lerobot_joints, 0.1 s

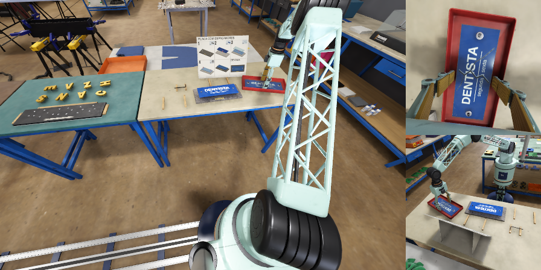R joints 26 63 56 0 61 -98, 961 -445 907, 0 0 -100, -95 30 0, 119. Torso joints 146. Base. Camera 52 199 1565, 57 -9 -82, -15 -99 0
{"j1.pos": 25.6, "j2.pos": 62.6, "j3.pos": 56.2, "j4.pos": 0.2, "j5.pos": 61.1, "j6.pos": -98.1, "grip.pos": 68, "t1.pos": 145.7, "forward.pos": 0.0, "left.pos": 0.0, "turn_left.pos": 0.0}

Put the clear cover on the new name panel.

{"j1.pos": 25.6, "j2.pos": 62.4, "j3.pos": 56.6, "j4.pos": 0.3, "j5.pos": 60.7, "j6.pos": -98.2, "grip.pos": 54, "t1.pos": 145.8, "forward.pos": 0.0, "left.pos": 0.0, "turn_left.pos": 0.0}
